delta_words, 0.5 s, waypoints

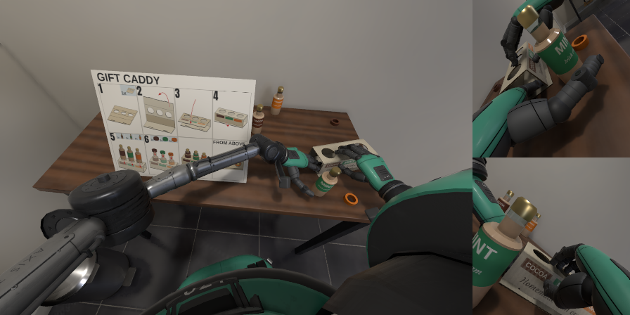R 357 447 308, -14 80 58, -19 -60 78, 32, tips 18 49 121, 21 95 124, 4 96 125, -13 97 122, -28 97 106. L 216 508 309, 16 99 5, -96 17 -24, 85, tips 116 -44 45, 32 -139 102, 5 -149 108, -6 -136 106, -17 -39 55. Base. Camera 487, 3 80 60, 100 -3 0

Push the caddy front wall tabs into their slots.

R right 1 down 7 away 3 tipaway 1 close 17t497509494i500495501m500494500r500500500l501499500 L left 4 down 12 away 1 tipnear 2 tipleft 3 close 14t500500499i502498498m495507507r502508505l500500500 B500500500
